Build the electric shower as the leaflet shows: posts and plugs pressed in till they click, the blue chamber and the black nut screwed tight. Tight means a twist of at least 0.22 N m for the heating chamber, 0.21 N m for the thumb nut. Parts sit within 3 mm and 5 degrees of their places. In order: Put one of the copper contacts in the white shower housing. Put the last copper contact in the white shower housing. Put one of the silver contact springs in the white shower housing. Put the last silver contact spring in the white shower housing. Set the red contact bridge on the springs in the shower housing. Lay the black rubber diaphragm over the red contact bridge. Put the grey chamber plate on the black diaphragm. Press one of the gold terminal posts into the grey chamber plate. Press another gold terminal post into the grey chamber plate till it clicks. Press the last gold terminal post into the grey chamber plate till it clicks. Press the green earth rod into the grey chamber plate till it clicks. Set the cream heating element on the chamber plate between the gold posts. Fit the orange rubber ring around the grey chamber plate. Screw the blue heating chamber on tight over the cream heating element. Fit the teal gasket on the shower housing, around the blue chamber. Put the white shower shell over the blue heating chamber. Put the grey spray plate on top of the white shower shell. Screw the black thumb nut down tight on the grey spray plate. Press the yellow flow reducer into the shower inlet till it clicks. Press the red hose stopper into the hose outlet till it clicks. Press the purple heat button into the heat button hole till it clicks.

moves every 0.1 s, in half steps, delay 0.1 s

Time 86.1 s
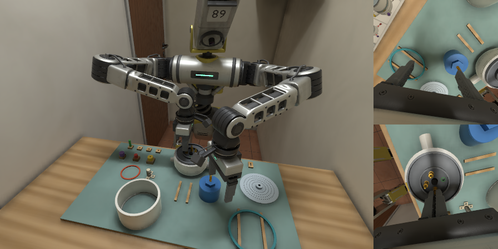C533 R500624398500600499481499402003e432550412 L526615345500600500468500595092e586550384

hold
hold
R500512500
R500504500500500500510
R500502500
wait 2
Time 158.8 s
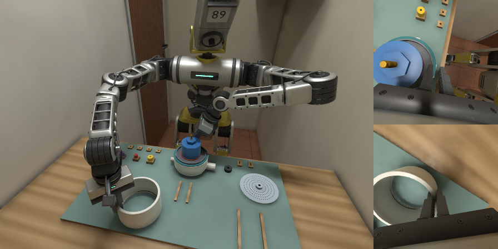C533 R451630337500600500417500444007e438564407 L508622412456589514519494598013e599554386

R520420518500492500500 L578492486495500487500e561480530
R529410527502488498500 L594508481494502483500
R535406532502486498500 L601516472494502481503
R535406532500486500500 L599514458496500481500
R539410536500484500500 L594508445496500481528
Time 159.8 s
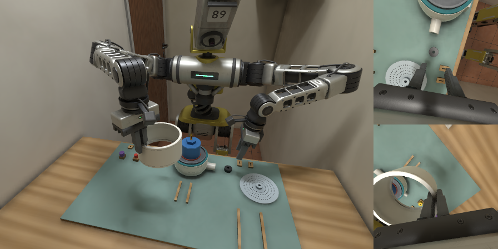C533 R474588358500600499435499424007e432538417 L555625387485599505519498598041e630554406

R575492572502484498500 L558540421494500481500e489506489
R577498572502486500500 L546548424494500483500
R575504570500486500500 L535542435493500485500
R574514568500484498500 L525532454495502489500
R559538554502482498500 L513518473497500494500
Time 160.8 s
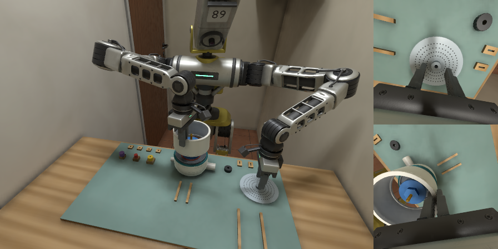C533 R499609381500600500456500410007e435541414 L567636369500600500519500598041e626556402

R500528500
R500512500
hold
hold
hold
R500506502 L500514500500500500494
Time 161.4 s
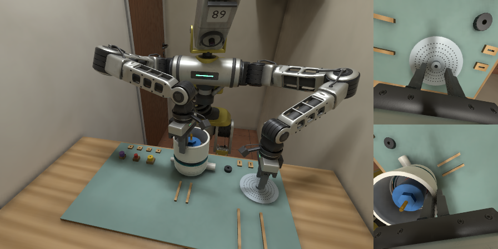C533 R499613381500600500456500410007e435543413 L567636369500600500519500598041e626556402

R500512504500498500500 L502528500
R500516502 L502532502
R500514500 L500528502
R500510500 L500516500500502500500
R500508500
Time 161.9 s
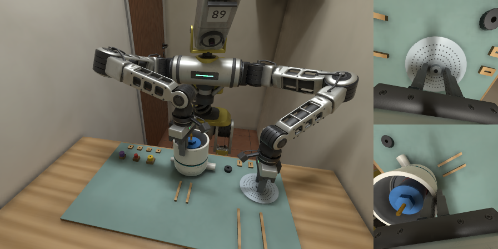C533 R498616382500600499457500410007e435544413 L567643369500600500519500598035e626558400

hold
hold
L500500500500500500465
hold
hold
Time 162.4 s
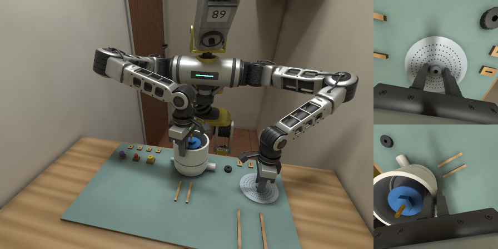C533 R498616382500600499457499410007e435545412 L568643369500600500520500598023e625559400

hold
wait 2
R500504502500500500510
R500504502500500500509
hold
hold
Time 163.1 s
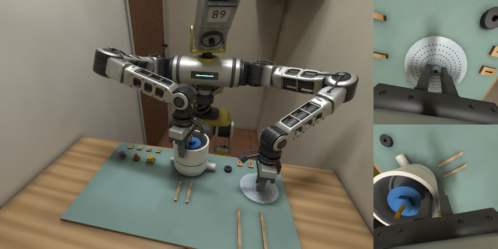C533 R498617382500600499457499410016e435545412 L568643369500600500520500598022e625559400

R500490498 L500490500
R500476500 L498474500
R498460498 L490452501
R490450495498500496500 L476434502
R469452485497498490500 L460422500
R442464472494492481500 L444416500e466456482
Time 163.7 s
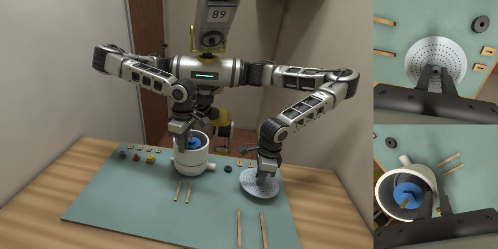C533 R498609381501600499457500410016e433542414 L565634369500600500520500598022e626556401

R423478470492490475500 L432416501
R416484479491490471500 L424422500
R425494507491490469520e410536577 L417432502
R444510541489488469500e415538590 L411442503
R472534560489488469500 L403454504
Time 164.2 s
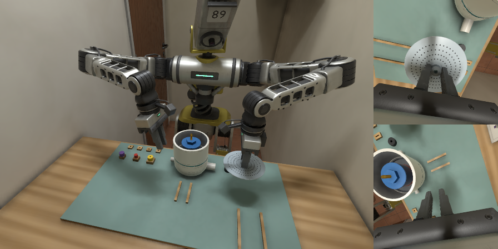C533 R479603377524597493464502407016e412548429 L547613369500600500520500598022e613545395

R506558559491488471500 L397466504
R527576551491490471500 L393474501e404478476
R535582548491490471500 L394478499
R533580548491490471500 L397480502
R532576543493490473500 L401482504
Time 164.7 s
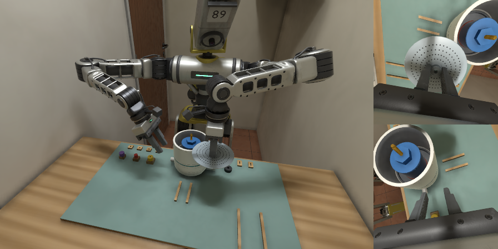C533 R480619391551585488475501403036e399562446 L520604370500600500520500598022e588539388

R527562535494492479500 L417484502
R519544526495494485500 L440488500
R512524517497498492500 L466494501
R505510507498500496500 L486498501
hold
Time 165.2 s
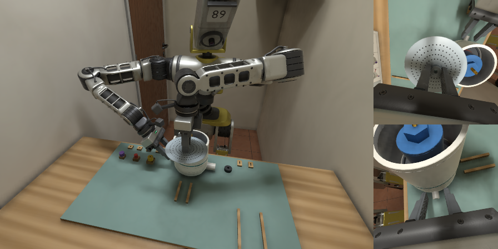C533 R487633400565575487481500402036e397571451 L501600370500600500520500598022e570539387

hold
hold
L504498517
L509498535
L513498554
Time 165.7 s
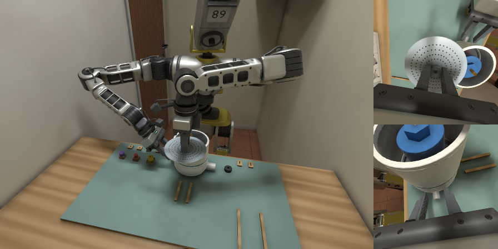C533 R487633400566574487481500402036e397572451 L501600373500600500520500598022e572538388

L514500566e517480508
L513500570e515478510
L515500568e513480509
L514502564
L513504556
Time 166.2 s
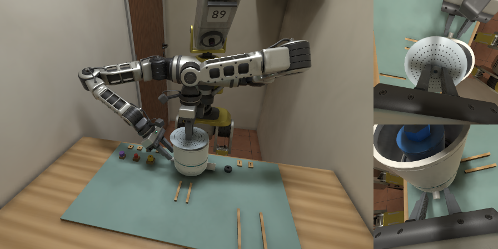C533 R487633400566574487481500402036e397572451 L504600388500600499520501598022e575533389

L507508535
L503512514
L500516502
L500518500
L500520500
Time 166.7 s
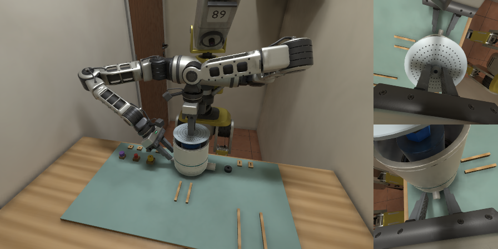C533 R487633400566574487481500402036e397572451 L506603396500600500520500598022e576533389

L500524500
L498522500
L498518498
L498514498
L500512500
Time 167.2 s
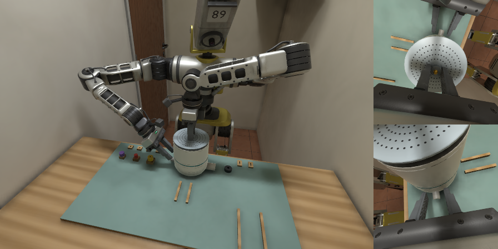C533 R487633400566574487481500402036e397572451 L505608396500600500520500598022e575536388

hold
hold
L500502500
L500500500500500500510
L500500500500500500508
hold
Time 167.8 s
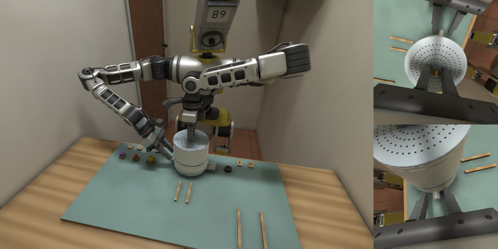C533 R487633400566574487481500402036e397572451 L505609396500600500520500598033e575536388

hold
L500498500
L500484500
L504468498500498500500
L522462496500490500500
L543468492500480500500
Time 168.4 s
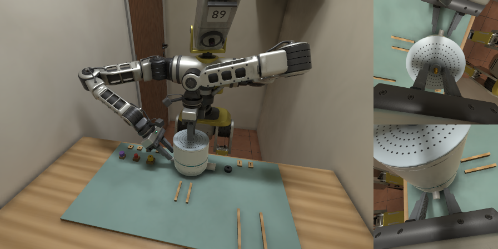C533 R487633400566574487481500402036e397572451 L506606396500600500519500598030e575535389

L561484492500472500500
L569498491500466500500e567486515
L573504491500464500500
L573506491500464500500
L571510491500464498500
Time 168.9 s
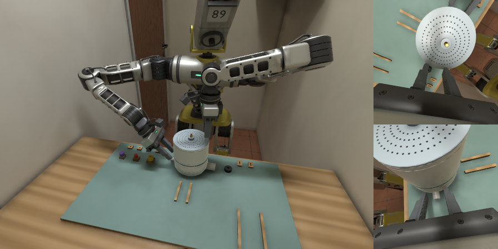C533 R487633400566574487481500402036e397572451 L523602393499600500490500599030e596531393

L565514490500464498500
L557522492500464500500
L549530493500466500500
L539538496500466498500
L530546497500464498500
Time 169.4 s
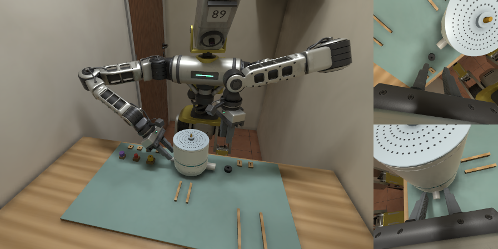C533 R487633400566574487481500402036e397572451 L538607391499600500461500592030e607534396

L522554496500464500500e508514499
L516562498500464500511
L508568499500464500500
L502572500500466500508
L500570500500468500500
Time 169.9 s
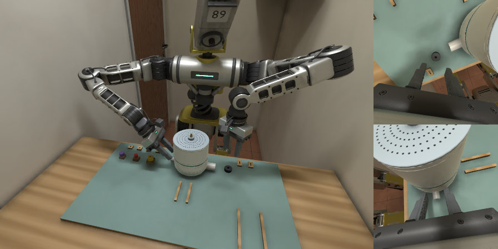C533 R487633400566574487481500402036e397572451 L543622391500600500433500574041e609539395

L500564500500470500500
L500548500500476500500
L500532500500484500500
L500514500
L500504500
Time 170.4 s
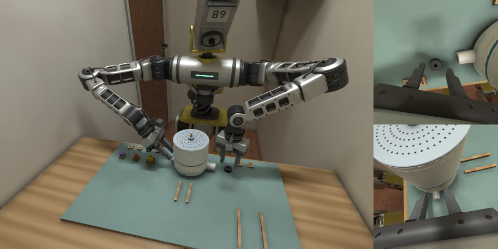C533 R487633400566574487481500402036e397572451 L543637391500600501417500556047e606546391

hold
hold
L500514500500500500494e502516496
L500528502e505532492
L502532502e507540493
L500528500498500502500e505532494
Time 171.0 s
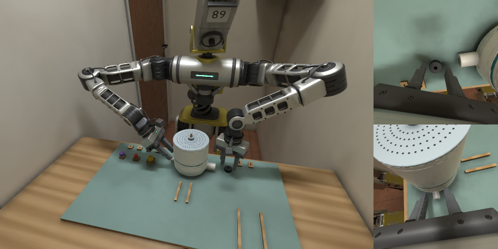C533 R487633400566574487481500402036e397572451 L543641391500600501417500555041e606552389

L500518500
L500506502500500500500
hold
L500500500500500500460
hold
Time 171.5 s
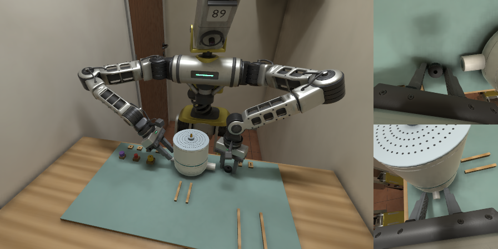C533 R487633400566574487481500402036e397571451 L543644391500600500417500555038e606554389

hold
hold
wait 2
R500516502 L500480500
R502534502 L500460500
R502540502 L500436500
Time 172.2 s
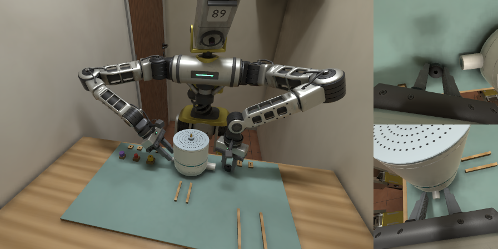C533 R487637400566574487481500402036e398573450 L543640391500600500417500555028e607552390

R502532500500500500464 L500418500
R500518500 L498400500
R500506500 L494394501500498500500e511446527
Re500498498 L479396506500496498500e492444519
L459404510502492498500e469446509
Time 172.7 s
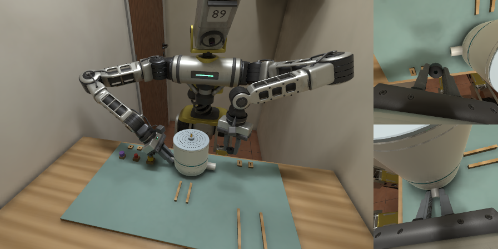C533 R487640400566574487481500402017e398575450 L542618391499600499416500554028e611542395

L432422515502486500500
L412442519500482500500
L401456522500480500500
L399464524500478500500
L403478522500480502500
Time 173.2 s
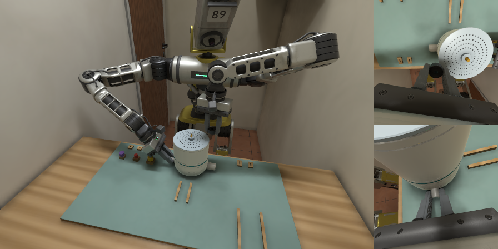C533 R487640400566574487481500402017e398574449 L522600396500600500409500542028e594530394

L416492520500482502500
L448514513
L479528506500496500500
L496522500
hold
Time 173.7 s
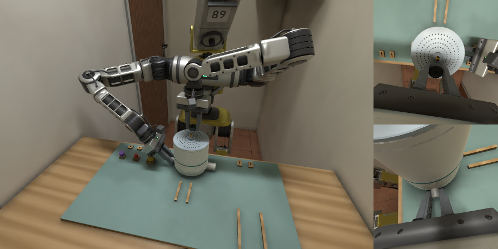C533 R487640400566574487481500402017e398574449 L507601400500600500405500532028e576528393

hold
hold
L497502488
L492502477500500502500
L492504477
L495508485
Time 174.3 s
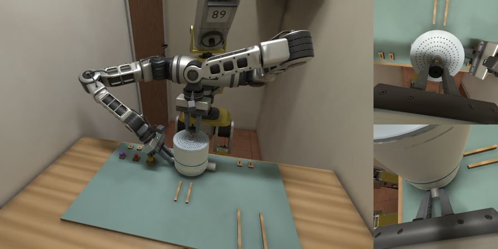C533 R487640400566574487481500402017e398574449 L506602398500600500405500532028e576529392

L499512494
L498512498e496498502
L500514498
L500514500
L500510500
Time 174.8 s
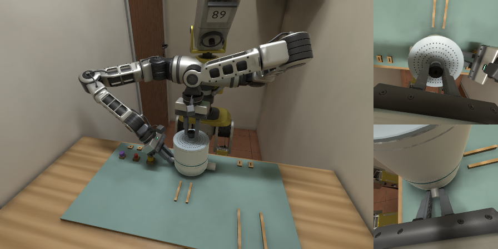C533 R487640400566574487481500402017e398574449 L506605396499600500405500532028e575530391

hold
hold
L500504500500544500500
L500504500500588500500
L500504500500608500500
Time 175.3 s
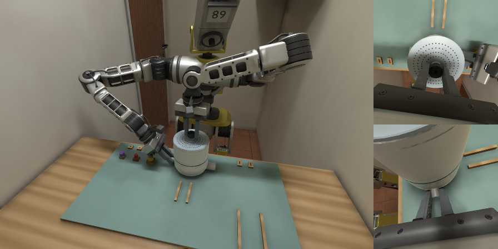C533 R487640400566574487481500402017e398574449 L506605396500600499409500542028e575531391

L500504500500610500500
L500504500500610500500
L500504500500610500500e501522490
L500504500500610498500
L500506500500610498500
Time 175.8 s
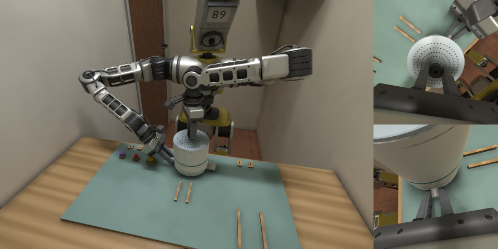C533 R487640400566574487481500402017e398574449 L506606396499600500485500599028e576538387

L500506500500610500500
L500506500500610500500
L500506500500610498500
L500506500500610498500e499520494
L500506500500610500500
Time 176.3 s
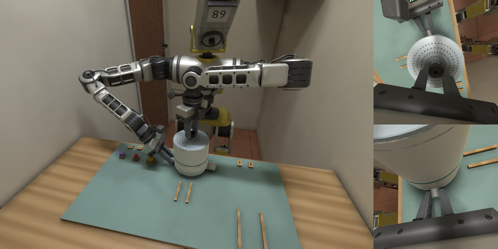C533 R487640400566574487481500402017e398574449 L506606396500600500581500558028e577545385

L500506500500610500500
L500506500500610498500
L500506500500610498500e498514496
L500506500500610500500
L500506500500610500500
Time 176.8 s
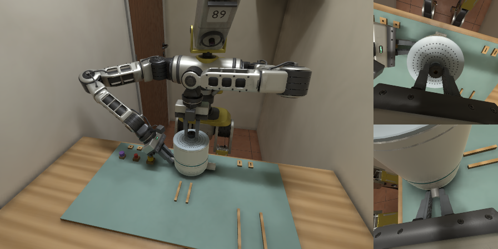C533 R487640400566574487481500402017e398574449 L506606396500600500593500464028e577550384

L500506500500610500500
L500506500498610500500
L500506500498610500500
L500506500500602498500e500510498
L500506500500566498500
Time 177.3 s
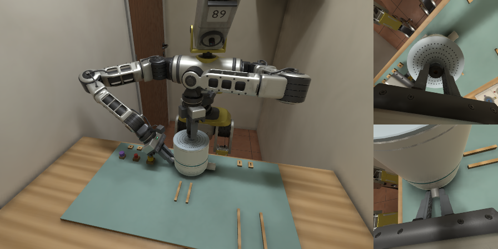C533 R487640400566574487481500402017e398574449 L506606396500600500530500404028e577553383

hold
hold
hold
L500504500
L500502500500502500510
L500502500500502500508
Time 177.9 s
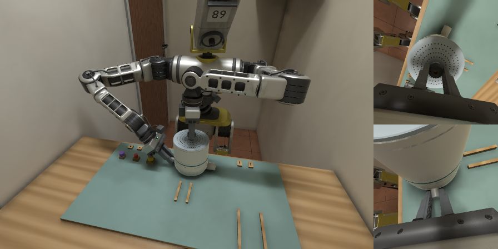C533 R487640400566574487481500402017e398574449 L506606396500600500501500400028e576554383

hold
hold
L500500498498492500500
L500500498500456500500
L500500500500416500500
